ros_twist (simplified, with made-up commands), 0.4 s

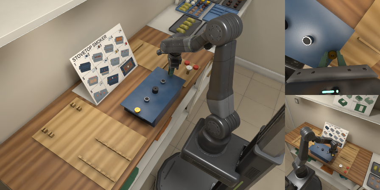R 439 -224 107, 0 0 -100, 59 -81 0, 27. Base. Camera 95 743 1036, 31 -58 -75, -84 -54 7

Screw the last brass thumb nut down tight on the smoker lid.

twist: {linear: {x: -0.001, y: 0.001, z: -0.001}, angular: {x: 0.00, y: 0.00, z: -2.07}}
gripper: {position: 0.000}
cmd_vel: {linear: {x: 0.000, y: 0.000}, angular: {z: 0.000}}
